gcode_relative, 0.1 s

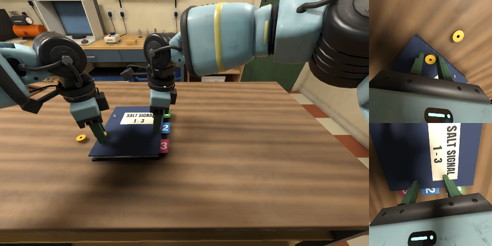R 598 4 41, 2 21 -98, 100 -4 1, 60. L 569 157 45, 0 0 -100, 95 32 0, 33. Base. Head -11 41. Camera 237 -16 340, 74 -14 -66, -19 -98 0

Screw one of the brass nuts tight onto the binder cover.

T1 G91 G1 X0.0 Y0.0 Z0.0 A0.0 B0.0 C0.0 S59.7
T2 G91 G1 X0.0 Y0.0 Z0.0 A-0.1 B-0.1 C0.6 S33.1
